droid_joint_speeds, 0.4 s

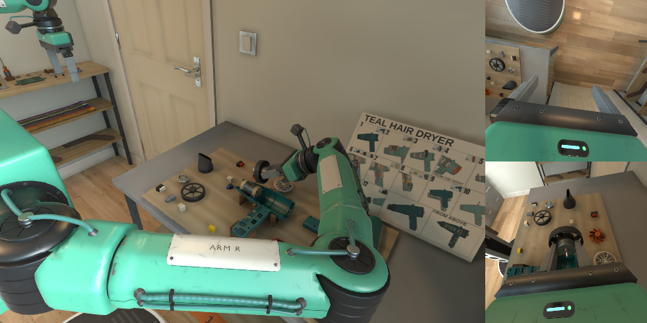R joints 84 55 -91 84 140 -68 100, 631 -242 144, -8 80 -60, 100 10 -1, 35. L joints 4 122 22 122 130 -92 38, 379 372 368, 0 0 -100, 0 100 0, 110. Torso joints 572. Base. Camera 67 -594 651, 63 51 -58, 64 -77 2

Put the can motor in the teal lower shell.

[-0.62, 0.24, 0.40, -0.03, 0.49, 0.04, -0.50, 0.78, 0.00, 0.00, 0.00, 0.00, 0.00, 0.00, 0.00, 0.00, 0.000, 0.000, 0.000, 0.000]
